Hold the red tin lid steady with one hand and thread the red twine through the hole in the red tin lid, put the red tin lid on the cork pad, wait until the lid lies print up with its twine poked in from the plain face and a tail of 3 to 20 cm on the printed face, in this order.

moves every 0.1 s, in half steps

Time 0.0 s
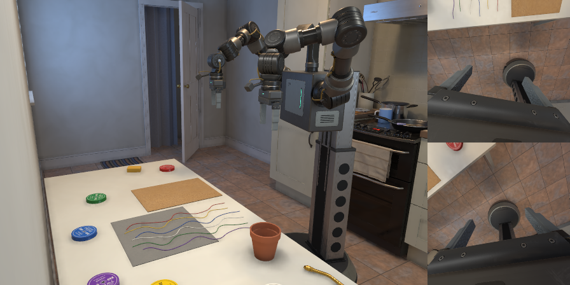C514 R502557653500600500480500598110e544468705 L549558538500600500480500598110e611474536

hold
B504500504
B513500513
B525501526
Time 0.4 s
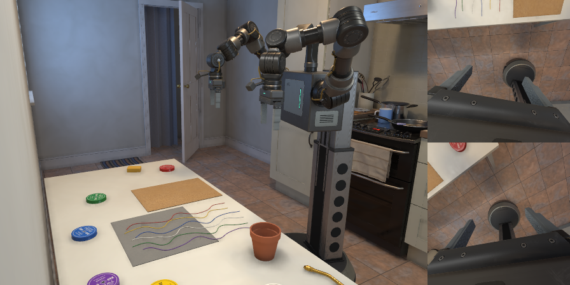C514 R500557650500600500478500597110e541468703 L549558536500600500478500598110e611474535

R493504495 L493504495 B537501538
L495506494 B547502548
R495504494 B555503556
B561504564
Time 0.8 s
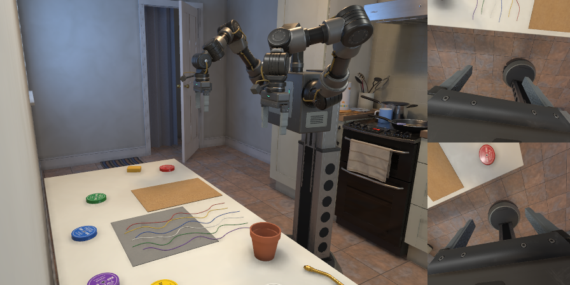C514 R483557623500600500463500593110e519468684 L551558518500600500463500593110e612474528

R501500496 L502500497 B563504564
B563504563
B561503561
B556503556
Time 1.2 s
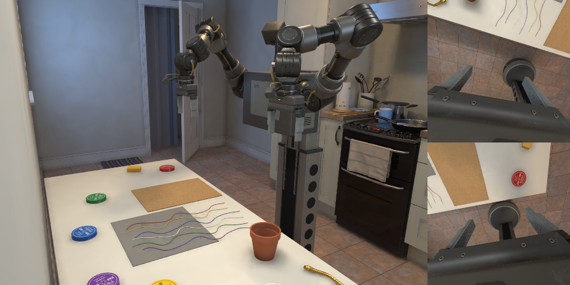C514 R470557587500600500446500584110e493468654 L555558497500600500446500584110e614474519

B548502550
B537502539
R505496506 L504496505 B526501527
B513501513
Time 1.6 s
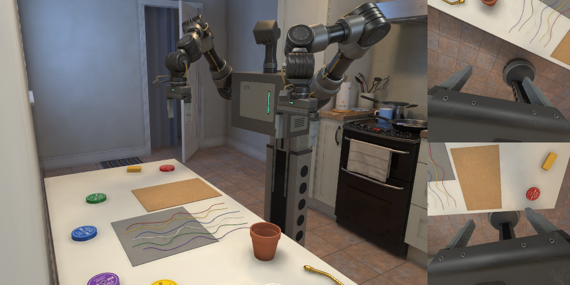C514 R465558566500600501437500578110e480468633 L560559485500600500438500578110e617474513

R500496510 L500496507
hold
L499496504
hold
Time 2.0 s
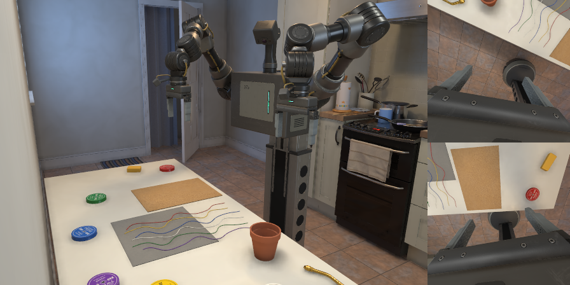C514 R465557568500600500437500578110e479468632 L560558487500600500438500578110e616474513

hold
hold
hold
hold
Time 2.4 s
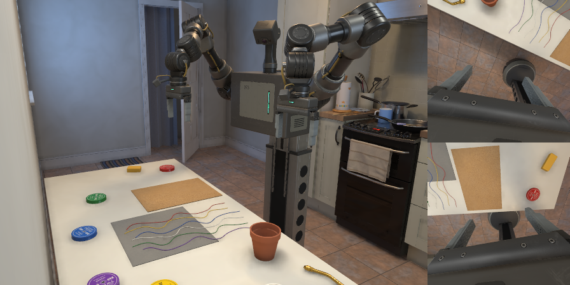C514 R465557567500600500437500578110e479468632 L560558486500600500437500578110e616474513

hold
hold
B500500500
L503500499
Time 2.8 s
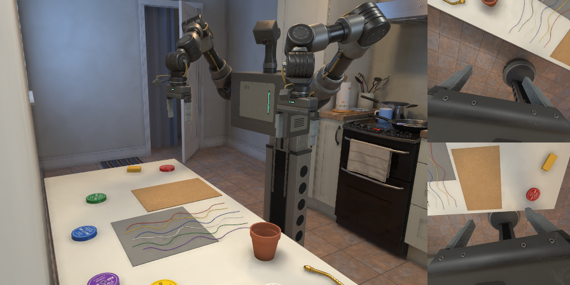C514 R465557567500600500437500578110e479468632 L560558486500600500437500578110e616474513

L508498496499496502500
L516498491499492504500
L525500488499490504500
L535504485501488506500
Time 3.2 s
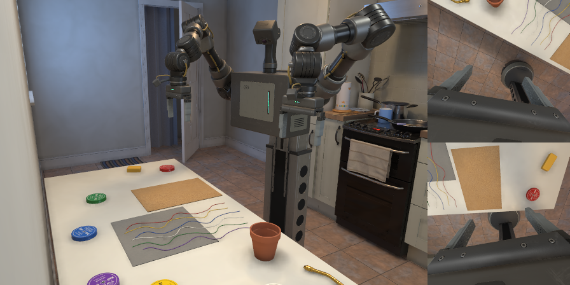C514 R465557567500600500437500578110e479468632 L564558484498600499433499575110e620475513

L540504481500484507500
L546508478500480510500e559522502
L550512481502478511500
L553520483504478512500
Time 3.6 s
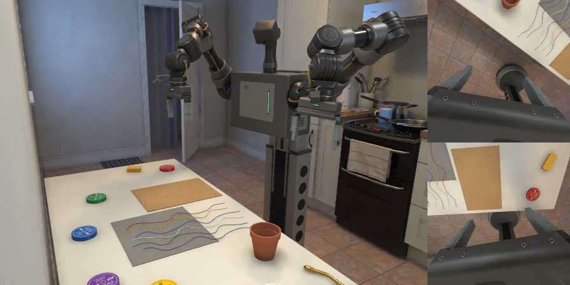C514 R465557567500600500437500578110e479468632 L574560480490600500424493564110e632480513

L552528485505476513500
L551538486505476513500e572558498
L546548493508476513500
L534556499511478515500
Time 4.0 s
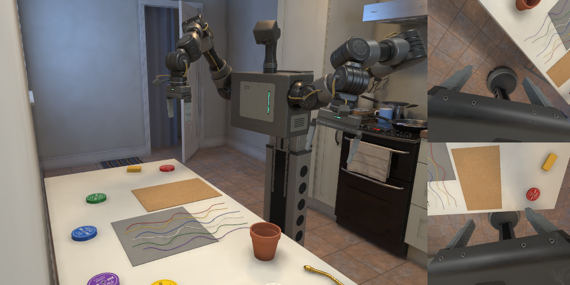C514 R465557567500600500437500578110e479468632 L584569478480598502415481550110e647493513

L522566508513480516500
L508574513515482517500
L489578519516486516500e531606483
L470578526517490514500e511610476
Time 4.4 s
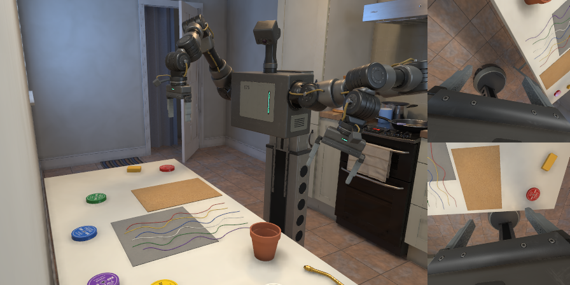C514 R466557567500600500437500578110e479468632 L584584481467594510413466537110e657513510

L452574530517496514500e501612474
L435568535518502517500e484610470
L419558537515508517500
L406548538513514516500e451588466
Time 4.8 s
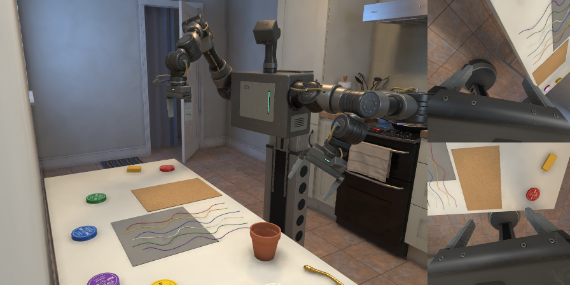C514 R465557567500600500437500578110e479468632 L570597488457588521419452534110e654535504

L401538539510520517500e437576464
L393524538508524517500e427560465
L391518546509526516500e417548465
L389512552506526512500e407534465
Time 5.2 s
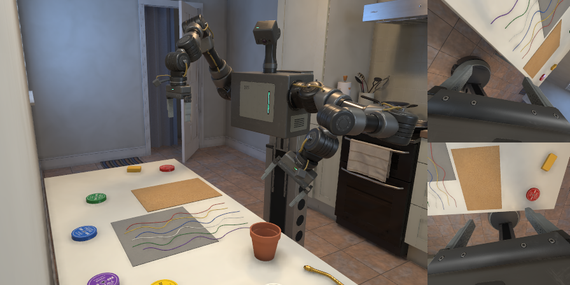C514 R465557567500600500437500578110e479468632 L548603496452581535432441544110e640549497

L389510559505528506500e395522466
L391508566503530502500e383510468
L395506571499530497500e376496473
L405502571496530492500e375476480
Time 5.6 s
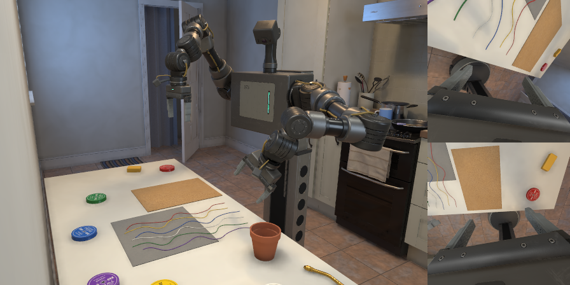C514 R465557567500600500437500578110e479468632 L526604509461580545442440556110e616551490

L418498567491528489500e375464487
L429494561486526488500e382448494
L440494551482524488500e386440500
L452492538477522487500e397432509
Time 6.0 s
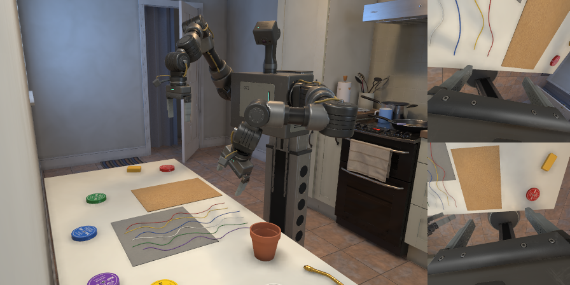C514 R465557567500600500437500578110e479468632 L511604521477587542449452572110e592542488

L461488524476520486500e404430516
L468486512473518486500e411422524
L474486502473514486500e423424527
L480482494472510488500e436426529
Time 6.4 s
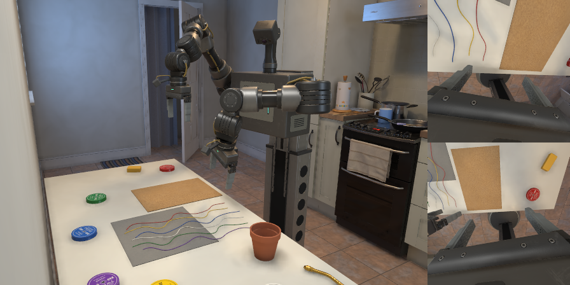C514 R465557567500600500437500578110e479468632 L505601522490596527455471584110e573527492

L484480489472508491500e444432532
L487480484474508492500e454436532
L491480482476506493500e461442532
L494480481478504492500e468450529
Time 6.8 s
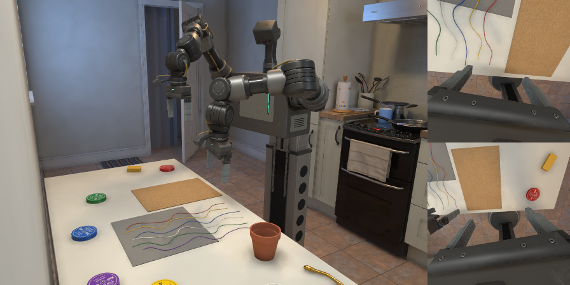C514 R465557567500600500437500578110e479468632 L503597519497599510458490590110e563514498

L495480482482502495500e476458525
L496484485486502495500e481466521
L498488489489502498500e487476515
L498492492494500498500
